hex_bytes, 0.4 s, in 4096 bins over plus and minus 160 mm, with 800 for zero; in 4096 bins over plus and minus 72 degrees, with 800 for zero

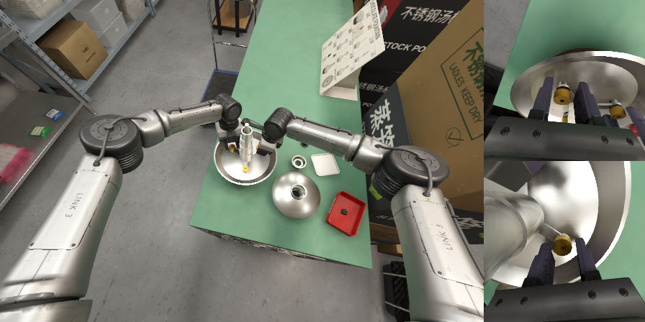R 83 626 356, -18 98 6, 28 -1 96, 34. L -40 626 376, 4 98 -18, 97 0 23, 33. Base. Camera 717, 0 90 43, 100 0 0

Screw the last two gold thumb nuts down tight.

83887880E9018062EEA4C7CD78980A7018052F6A6D800800800
